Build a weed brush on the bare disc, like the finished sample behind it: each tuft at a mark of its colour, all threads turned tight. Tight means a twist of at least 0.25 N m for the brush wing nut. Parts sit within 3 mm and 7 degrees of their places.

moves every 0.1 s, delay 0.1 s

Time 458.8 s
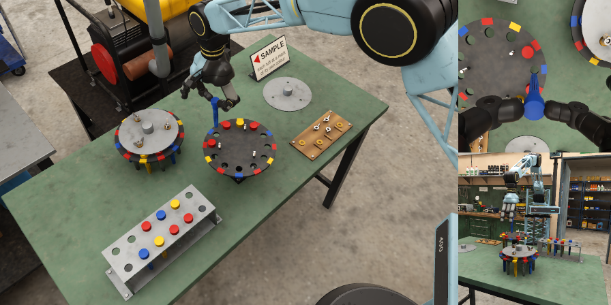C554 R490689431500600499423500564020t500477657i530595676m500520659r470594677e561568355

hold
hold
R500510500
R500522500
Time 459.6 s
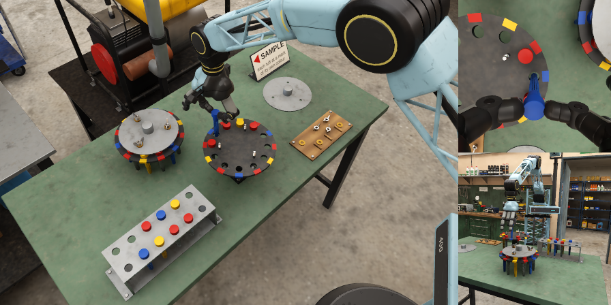C554 R490707431500600500423500564020t500477657i530595676m500520659r470594677e556575359

R500543499
R500537500
R500527500
R500518500
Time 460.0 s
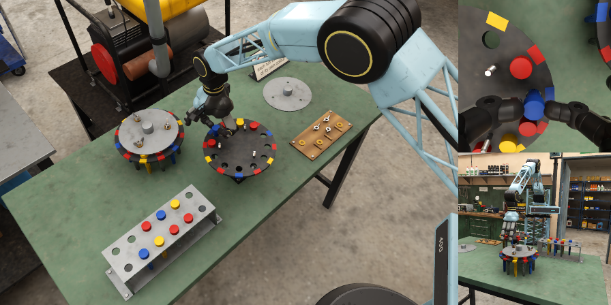C554 R490723431500600500423500564020t500477657i530595676m500520659r470594677e552583362

R500509499
hold
hold
hold
R500499500t500504499m500494498
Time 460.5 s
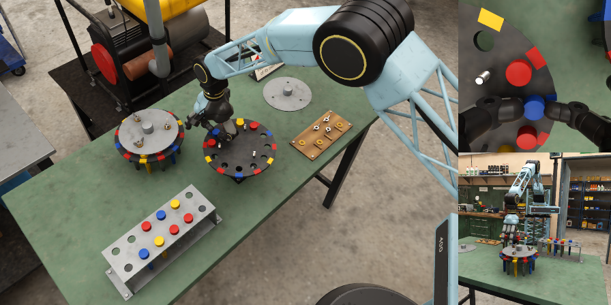C554 R490725430500600500423500564020t500477657i530595676m500520659r470594677e552584363

R500498500t500500501m500499500
R500496500t500499500m500501500
R500493500e499497496
R500483500t500499499m500500499
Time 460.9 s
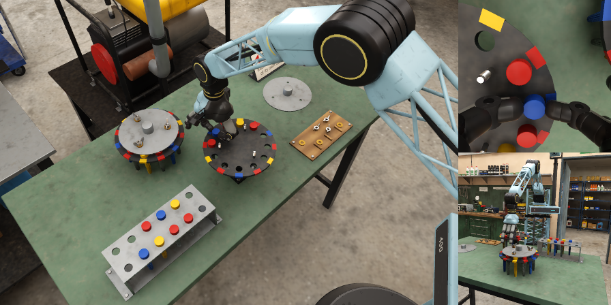C554 R490724430500600500423500564023t500475658i530595676m500522659r470594677e552584362

R499472497t500499499m500501499
R494470484500497500500t500495499i500502499m500505499r500502499
R488476469500494500500t500493501i500515492m500507500r500516491
R480488456500491500500t500495501i500520489m500506501r500517491
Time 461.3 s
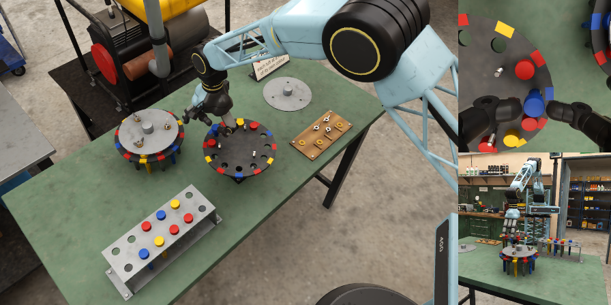C554 R486712422499600500420499559033t500471657i530602673m500527659r470602673e553576356

R478496450500490499500i500520488r500517490
R478503448499490499500i500516489m500501501r500516489
R477505448499490500500i500511491r500513490
R477506449500489500500r500510492
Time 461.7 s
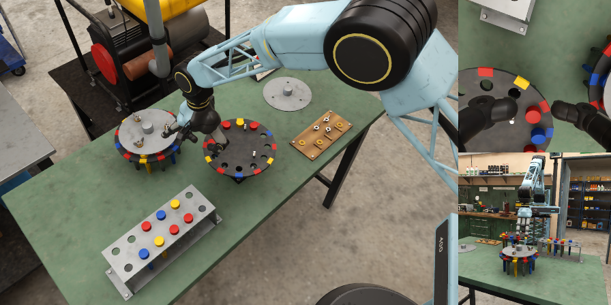C554 R478713404500600500413500549037t500469658i530620661m500529660r470620662e550573347

R478507449500489500500i500504496
R477509448500490500500r500503497
R478511449500490500500
R479513451500490500500
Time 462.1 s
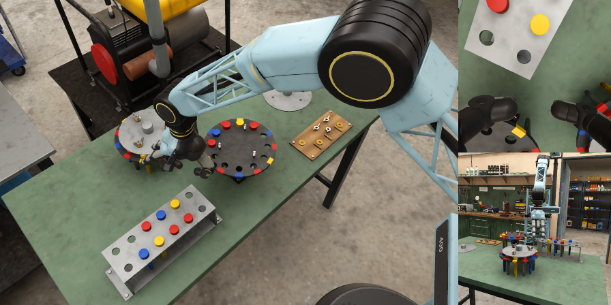C554 R467717381500600500406500534037t500469658i530624657m500529660r470622659e546573338

R480514455500491500500r500503497
R484512465499493500500r500504496
R490508477500496500500
R496503490500498500500
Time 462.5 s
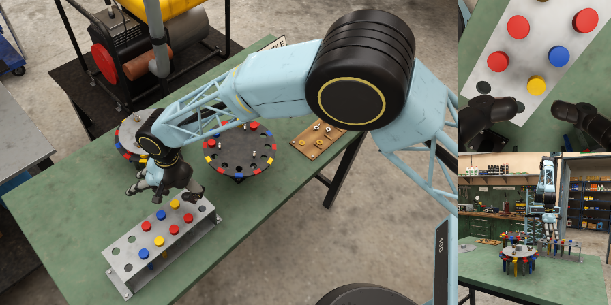C554 R462722368500600500403500526037t500469658i530624657m500529660r470622660e541576332

R499501497r500503497
hold
hold
hold
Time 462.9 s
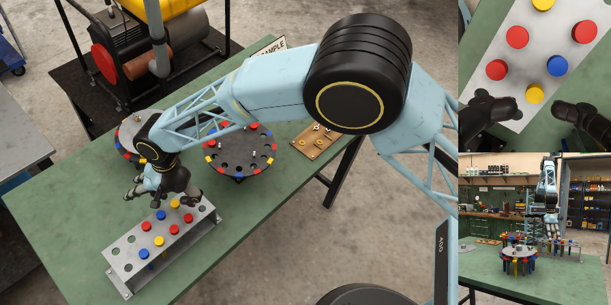C554 R461722368500600500403500525037t500469658i530624657m500529660r470621660e541576332

R501509500r500503497
R501517500t500502500m500499500r500504497
R500521500t500506500m500495500
R499515500t500509500m500492500
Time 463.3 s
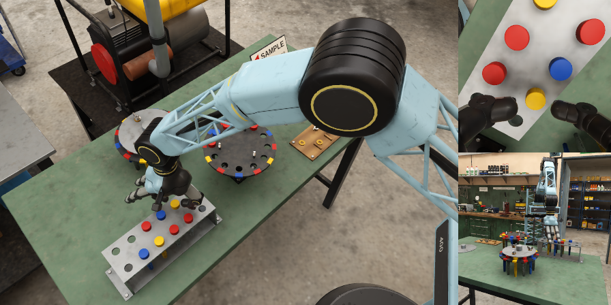C554 R462727368500600500403500525034t500470658i530624657m500528660r470623659e539579332

R500509500t500507500
R501505500t500501499i500499501m500497499r500499501
Rt500503498i500495504m500494497r500495505
Rt500505497i500493506m500489495r500493506
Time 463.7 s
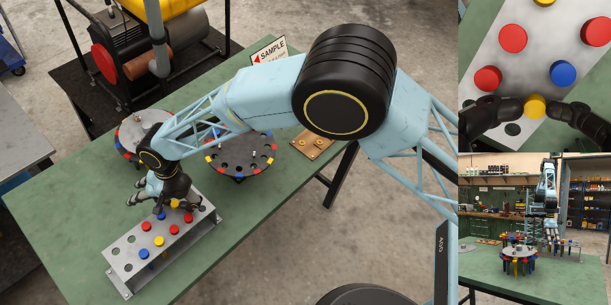C554 R462730368500600500403500525023t500475657i530623658m500522659r470623658e538580333

Rt500506497i500492506r500492507
Rt500507497i500492506m500489495r500491507
R500498500t500508497i500492506r500493505
R500495500i500492505m500489496r500494504
